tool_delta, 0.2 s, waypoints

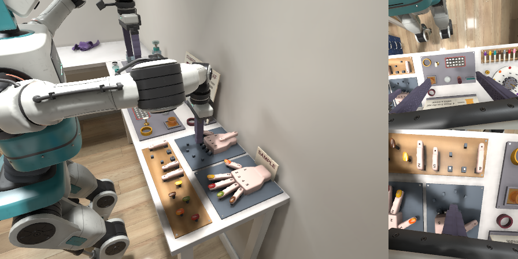R 17 506 626, 0 100 0, -32 0 95, 0. L -248 286 889, 0 100 0, -46 0 89, 128. Base. Camera 556, 0 59 81, 100 0 0

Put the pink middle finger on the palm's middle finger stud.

R453487475500500489530 L500500500 B500500500
